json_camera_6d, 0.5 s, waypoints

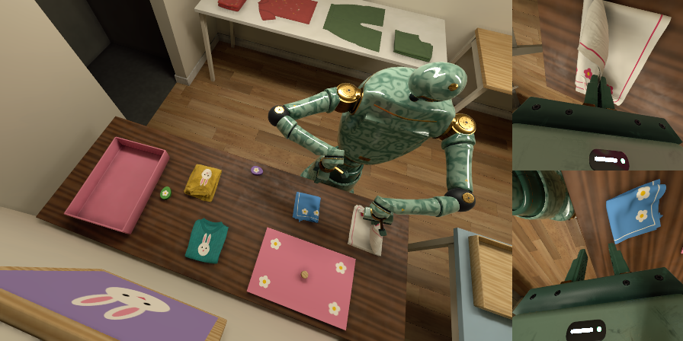R 300 32 1064, -4 42 91, -32 85 -41, 40. L 566 249 1047, 29 50 82, -90 -14 40, 3. Base. Camera 1124, 5 -42 -90
{"right": {"position": [0.300, 0.032, 1.064], "rotation": [0.946, 0.309, -0.096, -0.321, 0.855, -0.408], "gripper": 0.040}, "left": {"position": [0.566, 0.249, 1.047], "rotation": [-0.321, 0.854, -0.410, -0.903, -0.145, 0.405], "gripper": 0.003}, "base": [0.000, 0.000, 0.000]}

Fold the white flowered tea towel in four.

{"right": {"position": [0.300, 0.032, 1.064], "rotation": [0.946, 0.309, -0.097, -0.321, 0.855, -0.408], "gripper": 0.040}, "left": {"position": [0.540, 0.250, 1.070], "rotation": [-0.318, 0.854, -0.411, -0.860, -0.077, 0.505], "gripper": 0.005}, "base": [0.000, 0.000, 0.000]}
